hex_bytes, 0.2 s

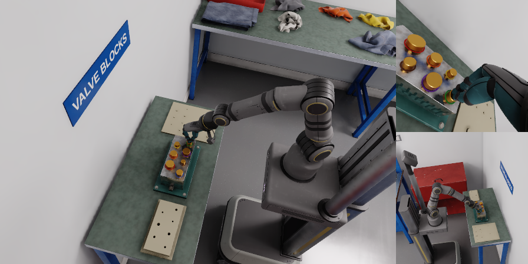R 45 905 671, -1 100 0, -94 -1 34, 0, tips 12 33 105, 19 39 105, 6 41 105. Base. Camera 1018, 7 78 62, 100 -9 0

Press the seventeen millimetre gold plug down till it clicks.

8017F482E800800800FFF7FE8157F6800800800800800800800800800
